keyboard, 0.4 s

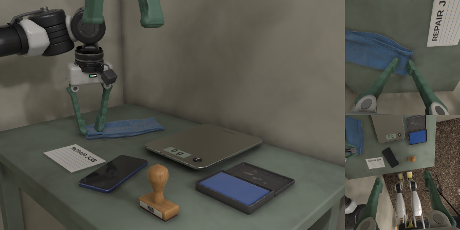R -74 9 510, 0 100 0, 70 0 -71, 124. L -201 275 818, -7 99 12, -87 0 -49, 22. Camera 292, 0 29 96, 100 0 0

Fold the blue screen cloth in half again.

L> d8 f1 w5 x16
